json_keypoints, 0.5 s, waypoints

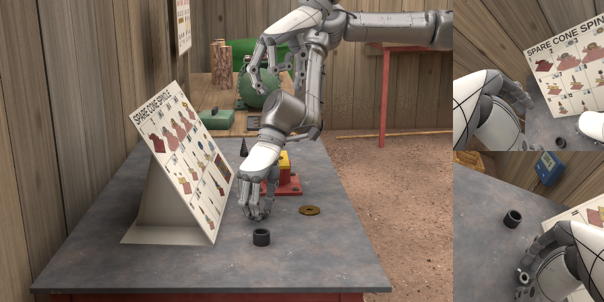R 658 125 19, 0 0 -100, 60 80 0, 32, tips 15 26 134, 25 74 135, 7 74 135, -11 44 71. L 621 191 307, 0 -1 -100, -94 -35 1, 54, tips 13 -16 134, 25 -86 136, 7 -86 135, -11 -44 72. Base. Camera 671 1179 474, 5 -96 -29, -100 -5 -3
{"right": {"points": [658.1, 125.0, 139.1, 642.5, 104.5, 19.1, 673.4, 145.9, 19.1], "thumb": [14.6, 26.5, 134.1], "index": [25.2, 74.2, 135.2], "middle": [6.8, 74.4, 135.5], "ring": [-10.8, 43.5, 71.0]}, "left": {"points": [621.3, 191.4, 427.1, 586.3, 177.6, 307.4, 655.5, 203.7, 306.9], "thumb": [12.9, -16.0, 133.8], "index": [25.5, -85.9, 135.6], "middle": [6.9, -86.3, 135.4], "ring": [-10.8, -43.5, 71.5]}, "base": [0.0, 0.0, 0.000]}

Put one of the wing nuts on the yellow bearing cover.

{"right": {"points": [657.7, 125.5, 135.1, 645.4, 108.2, 15.1, 670.5, 142.2, 15.1], "thumb": [15.6, 31.4, 134.1], "index": [25.3, 70.2, 135.2], "middle": [6.8, 69.3, 135.4], "ring": [-10.7, 43.7, 71.3]}, "left": {"points": [621.7, 190.8, 427.4, 586.4, 177.0, 307.7, 655.3, 203.0, 307.1], "thumb": [12.5, -15.7, 133.8], "index": [26.4, -86.8, 135.5], "middle": [6.8, -86.6, 135.4], "ring": [-10.8, -43.2, 70.9]}, "base": [0.4, 0.0, 0.000]}
